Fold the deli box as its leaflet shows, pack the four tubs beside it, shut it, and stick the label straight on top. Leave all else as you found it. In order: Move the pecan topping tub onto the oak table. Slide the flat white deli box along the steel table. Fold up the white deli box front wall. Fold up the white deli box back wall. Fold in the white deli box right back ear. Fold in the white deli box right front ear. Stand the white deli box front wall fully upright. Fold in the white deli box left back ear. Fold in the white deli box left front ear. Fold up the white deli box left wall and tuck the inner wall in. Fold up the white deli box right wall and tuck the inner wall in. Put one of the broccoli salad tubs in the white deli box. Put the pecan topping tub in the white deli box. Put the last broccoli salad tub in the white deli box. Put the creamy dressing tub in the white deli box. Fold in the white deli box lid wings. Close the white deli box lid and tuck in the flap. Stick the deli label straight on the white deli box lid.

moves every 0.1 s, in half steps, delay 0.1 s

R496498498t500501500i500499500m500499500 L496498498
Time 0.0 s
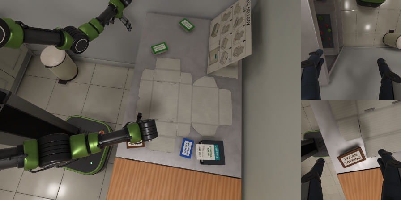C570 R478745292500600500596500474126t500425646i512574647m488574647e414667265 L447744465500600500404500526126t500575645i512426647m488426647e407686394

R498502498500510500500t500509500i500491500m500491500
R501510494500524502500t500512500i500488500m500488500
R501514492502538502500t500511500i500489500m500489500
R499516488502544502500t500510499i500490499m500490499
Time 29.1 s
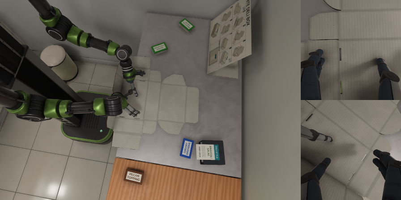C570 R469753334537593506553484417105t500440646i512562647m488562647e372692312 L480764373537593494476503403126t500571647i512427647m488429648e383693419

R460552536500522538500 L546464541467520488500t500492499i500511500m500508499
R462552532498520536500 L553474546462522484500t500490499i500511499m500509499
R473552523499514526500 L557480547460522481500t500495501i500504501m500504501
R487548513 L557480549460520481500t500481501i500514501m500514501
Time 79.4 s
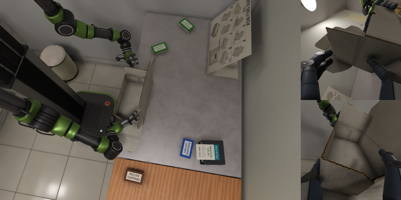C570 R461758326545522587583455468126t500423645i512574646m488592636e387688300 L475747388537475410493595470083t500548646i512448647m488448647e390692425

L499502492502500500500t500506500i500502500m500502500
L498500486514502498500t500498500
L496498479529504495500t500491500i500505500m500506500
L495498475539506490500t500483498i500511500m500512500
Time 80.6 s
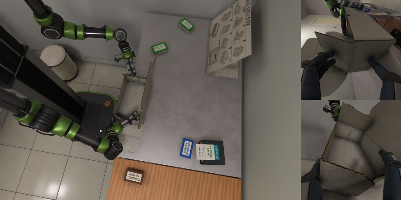C570 R461758325545522587583455468126t500423645i512574646m488593636e387688300 L473748380530521407505597524081t500552646i512453646m488455647e373693421

L498504482551506492500t500478498i500516499m500514499
L498508484551506492500t500469495i500523497m500521497
L498512484549506491500t500469493i500526496m500521496
L498514482547506493500t500480496i500518498m500511498
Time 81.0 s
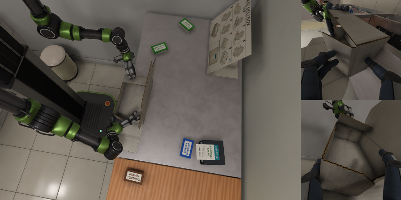C570 R461758326545522587583455468126t500423645i512574646m488593636e387688300 L472750377528548417511584553054t500537644i512462646m488470645e370692422

L500514482543504493500t500489499i500510499m500501500
L502514486537504494500t500495500i500504500m500497501
L503514488533504496500t500499501i500499501m500494502
L503516490528504497500t500503502i500496502m500493502
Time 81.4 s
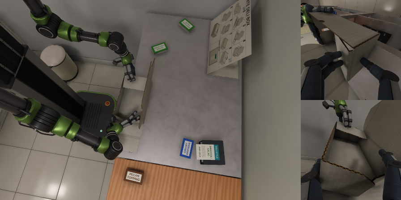C570 R461758325544522587583455469126t500423645i512574646m488593636e388688300 L471752376528564429515570569041t500531643i512471645m488474645e370692423

L503518494527502497500t500502502i500499501m500498501
L502520496525502497500t500497501i500505500m500503500
L502518498525502497500t500494500m500505500
L502516500523502496500t500494499
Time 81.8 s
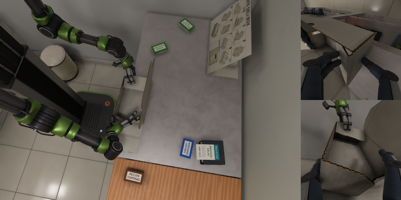C570 R461758325544522587583455469126t500423645i512574646m488593636e388688300 L471754375528574439518559579048t500533645i512466646m488470646e372693423

L502514502522500498500i500505500
L504514502520500498500
L504514504520500498500t500497500i500505500m500504500
L504512504518500498500t500496500i500506499m500505499
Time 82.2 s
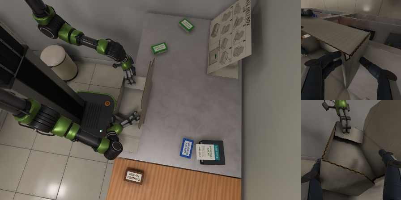C570 R461758325545522587583455469126t500423645i512574646m488593636e387688300 L472757376529581449519547586040t500528644i512470646m488473646e374693422

L503512506516500498500t500495500i500506499m500506499
L503510508514500498500t500494499i500507499m500507499
L505510509514500500500t500494499i500507499m500507499
L505508509514500500500t500494499i500508499m500508499
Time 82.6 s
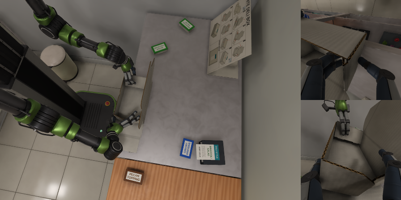C570 R461758325545522587583455468126t500423645i512574646m488593636e387688300 L472759376529585455520540589032t500524644i512474645m488476646e375693422

L505506509512500499500t500493499i500507499m500508499
L503506508512500497500t500493498i500507499m500509498
L503506510510500497500t500493498i500507499m500509498
Lt500493498i500509498m500511497
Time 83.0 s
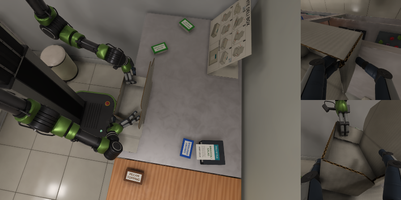C570 R461758325545522587583455468126t500423645i512574646m488593636e387688300 L472760377529587461521534592021t500519643i512479645m488480646e376693421

L503504508t500493498i500509498m500511497
Lt500493498i500510498m500512497
Lt500492497i500511497m500513496
Lt500491497
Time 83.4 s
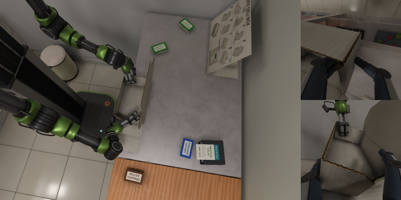C570 R461758325545521587583455468126t500423645i512574646m488593636e387688300 L472760378530588463521532592017t500516643i512481645m488482645e376693421

Li500511496m500513496
L503504506t500490496i500512496m500514496
L503506506t500489496
L503510506i500513496m500515496
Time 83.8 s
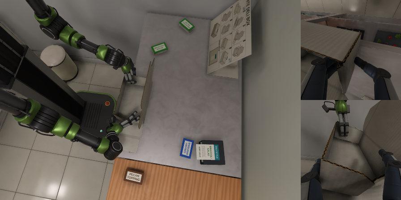C570 R461758325545521587583455468126t500423645i512574646m488593636e387688300 L472760378530588463521531592016t500515643i512482645m488482646e376693421

L503514506t500488495m500515495
L501514506t500488495
Lt500486495i500514495m500517494
L502512504
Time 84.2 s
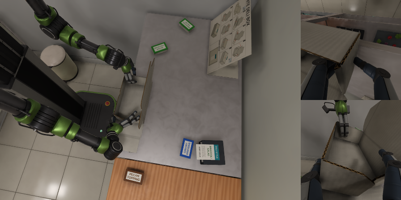C570 R461758325545521587583455468126t500423645i512574646m488593636e388688300 L472761378530588463521531592012t500513642i512484644m488484645e376693421

Lt500486494i500515494m500518493
hold
Lt500486494i500515494m500519493
hold
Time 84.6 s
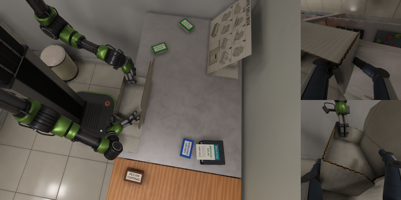C570 R461758325544522587583455469126t500423645i512574646m488593636e388688300 L472761378531588463521531593009t500512641i512486644m488485645e376693421

L502504502t500485493i500516494m500519492
L502496504
L502492504t500483492i500516493m500520491
Lt500482491i500517492m500521491
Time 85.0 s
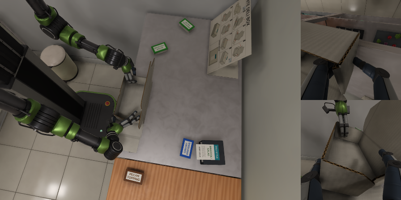C570 R461758325544522587583455469126t500423645i512574646m488593636e388688300 L472761378530588463521531593008t500512641i512487644m488486645e376693421

hold
hold
hold
R493512505t500501500
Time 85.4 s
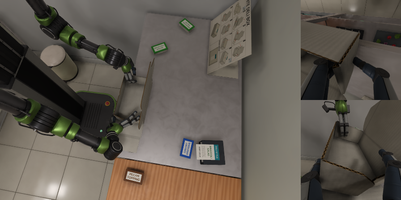C570 R461758325545522587583455468126t500423645i512574646m488593636e387688300 L472760378530588464521531593008t500512641i512487644m488486645e376693421

R491502505t500500499i500501500m500485509 L502504504
R489490507t500496497i500505497m500488506 L502510504
R487478507t500492495i500509495m500492504 L502510504
R483466506507502511500t500491495i500510494m500495502
R475450505505514507500 Lt500484493i500516493
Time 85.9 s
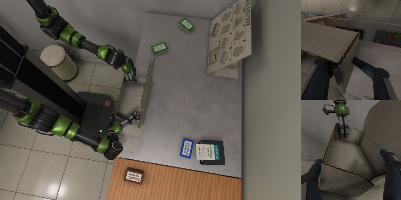C570 R461756326544522587585457468126t500420642i512578644m488586639e385689301 L473761378530588464521531593005t500511641i512488644m488487645e376693421

R465434506504526502500t500504502i500495503m500495503
R458426512502534498500t500512506i500488506m500488507
R462422518503534494500
R488432535500520484500t500510503i500488503m500489504
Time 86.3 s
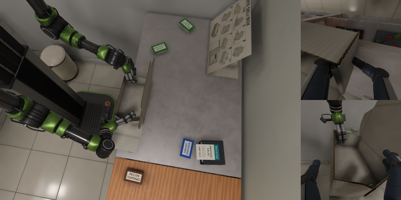C570 R456746327555522580580460456126t500422643i512577645m488579644e365693310 L473761378530588464521531593004t500510641i512489643m488488645e376693421

R518444552495504471500t500511501i500489501m500489501
R541458567490490465500t500513500i500488500m500487500
R550468572486484460500t500512500i500489500m500488500
R552474572482482460500t500512500i500489500m500488500
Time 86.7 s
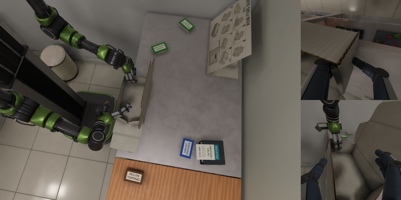C570 R458737334561516578573449454114t500434645i512564647m488566647e360693312 L473761379530588464521531593004t500510641i512489643m488488645e376693421

R553480570478482461500t500512500i500489500m500488500
R551482566476482461500t500501500i500499500m500499500
R547486564476482463500t500509501i500493501m500493501
R545490563474484463500t500503500i500497500m500497500
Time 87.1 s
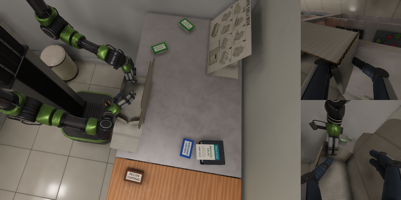C570 R468733347555513583562427470091t500446646i512553647m488554647e366692311 L473761379530588464521531593004t500510641i512489643m488488645e376693421

R544492561474484465500
R544492561472484465500t500501499i500497499m500497499
R542494561472484465500t500511500i500493500m500492500
R542494561472484465500t500501500i500499500m500498500
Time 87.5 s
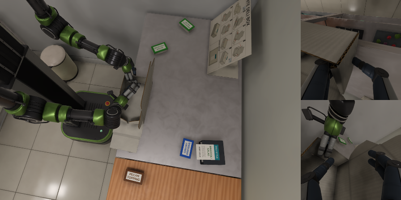C570 R475732357549515586547413488081t500450645i512549647m488549646e372692312 L473761379530588464521531593003t500510641i512490643m488488645e376693421

R542496561471484467500
R540496561471484467500
R540496561470484466500
R540496561470482466500m500501500
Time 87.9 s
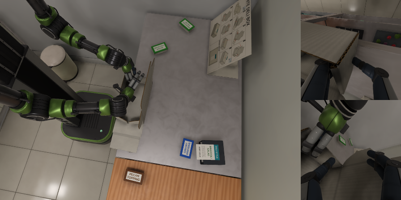C570 R482731367544520587529405507079t500452646i512548647m488547647e378691314 L473761379530588464521531593003t500510641i512490643m488488645e376693421

R538498560471482469500
R534508556475486473500
R525520547478488477500
R517530532
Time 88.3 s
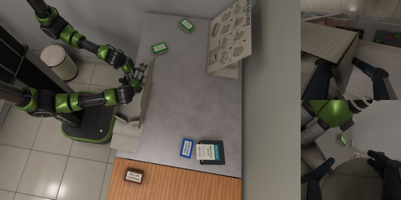C570 R488732377540526588511404524079t500451646i512548647m488548647e384689317 L473761379530588464521531593003t500510641i512490643m488488645e376693421

R506538517
R501540506
R498544500t500496500
R498538500t500489500
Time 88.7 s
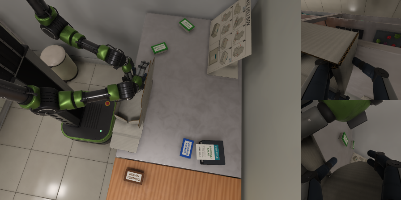C570 R490736380539529587505404529071t500460645i512548647m488548647e386689318 L473761379531588464521531593003t500510641i512490643m488489645e376693421

Rt500482500
Rt500475500
Rt500470500
Rt500466499
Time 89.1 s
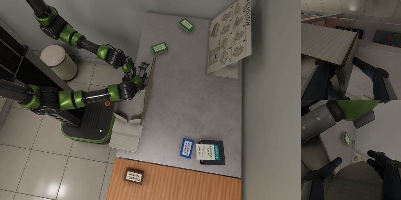C570 R490738380540529587506405530061t500470644i512548647m488548647e387688318 L473761379531588464521531593003t500510641i512491643m488489645e376693421

Rt500462498
Rt500459497
Rt500457495
Rt500456493
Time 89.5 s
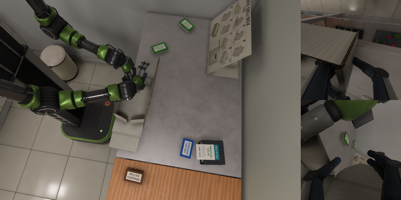C570 R490738380540530587506405530065t500466645i512548647m488548647e387688318 L473761379531588464521531593003t500510641i512490643m488489645e376693421

R498530500t500455492
R498534500
Rt500458492
Rt500458492
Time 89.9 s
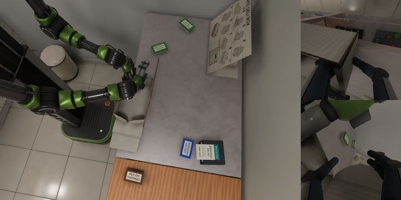C570 R490737380540530587506405530070t500461646i512548647m488548647e387688318 L473761379531588464521531593003t500510641i512490644m488489645e377693421

Lt500485494i500515492
hold
hold
Lm500519490
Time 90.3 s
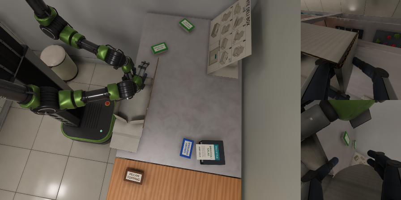C570 R490737380540531586506405531070t500461646i512548647m488548647e387688318 L472761379531588464521531593003t500510641i512490644m488489645e377693421

L500502500500500502500
hold
hold
hold
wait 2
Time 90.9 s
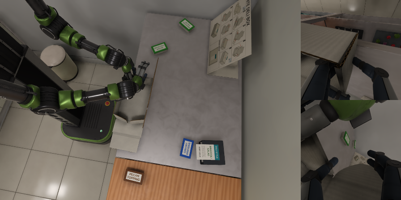C570 R490737380540531586506405531071t500460646i512548647m488548647e387688318 L472761379531588464521530593003t500510641i512490644m488489645e377693421

hold
hold
R496536498
hold
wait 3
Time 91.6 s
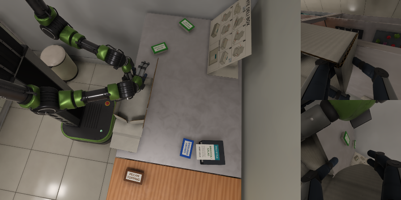C570 R490737380540531586506405531071t500460646i512548647m488548647e387688318 L472761379531588464521530593003t500510641i512490644m488489645e377693421

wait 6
Lt500486494i500516491m500520489
hold
hold
hold
R498496502t500458492m500501500
R496460498t500455490i500504500m500504500
R483444472t500458490
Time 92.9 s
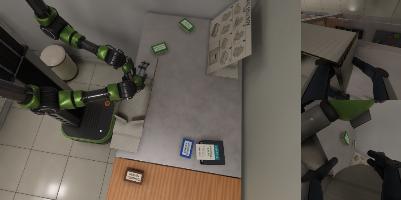C570 R490736380540531586506405531074t500457646i512548647m488548647e387688318 L473761379530588464521530593003t500510641i512490644m488489645e377693421

R465446438 L500502502t500488496
R447454402502500498500t500482493m500502500
R436462386502500496500t500495498
R432474384507502491500t500521507
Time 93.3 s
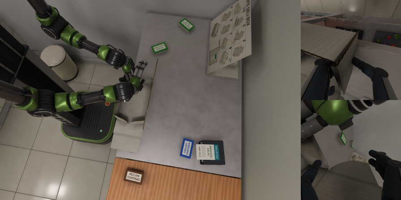C570 R487728373539529587506405529116t500419638i512551647m488551647e380691315 L473762379530588464521531593003t500509641i512489644m488488645e376693421

R426490387512504485500t500527508 Lt500491497i500513493m500517492
R420502390514506481500t500523506 Lt500497499i500505498m500506498
R415506392515508477500t500513502 Lt500501500i500499500m500499500
R415510392515512475500 Lt500502500i500498500m500498500
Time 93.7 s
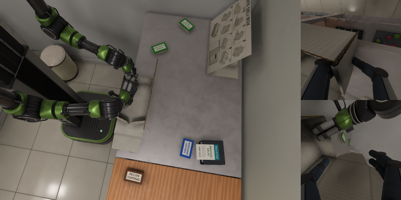C570 R475725353543522588500403525093t500441645i512552647m488552647e365693312 L473761379530588464521531593004t500509641i512489644m488488646e376693421

R415514392513514475500 L500502500502498500500t500503500i500497500m500497500
R415516394513514477500 L507498493514500504500t500504500i500496500m500496500
R415518394512514479500 L514492483525500509500t500517503i500485501m500484500
R419526396512514481500 L519490476533500512500t500526504i500477502m500477501
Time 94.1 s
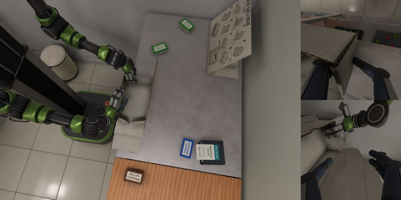C570 R460727333552508585487402517088t500446645i512552647m488552647e347692317 L473762378529590468521527594012t500514641i512485644m488484646e380693419

R420538401512516485500 L521488474539500512500t500532503i500471502m500472500
R426558409509514495500 L521488474539500512500t500531501i500470501m500471500
R430576420506512505500 L521488474541500513500t500529500i500471500m500471499
R437594433504508515500 L521488474539500514500t500529500i500471500m500474500
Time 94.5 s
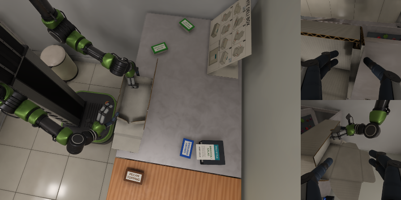C570 R448732318558499581481403513088t500446645i512552647m488552647e345691323 L476760375523596485519511598069t500544645i512458647m488457647e388691413

R446608444504506523500 L521490476537500512500
R453616453503502528500 L514492481527500509500m500488500
R458614461503502530500 Li500496500
R471582475500500522500 Li500499500
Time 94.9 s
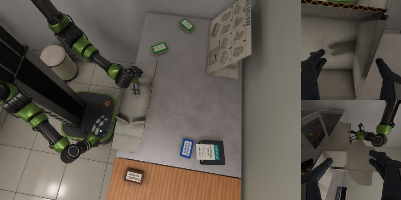C570 R439749308562503579492401511088t500446645i512552647m488552647e350692322 L480759371516598505519492598125t500572645i512429647m488431647e400688403

hold
R492514499
hold
R498500502500500502500
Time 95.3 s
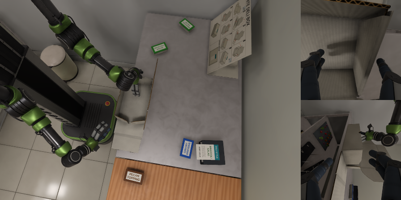C570 R436759304561509579501401510088t500446645i512552647m488552647e354692319 L480759371516598508519489597126t500573645i512428647m488428647e401687401

hold
hold
hold
L498498502
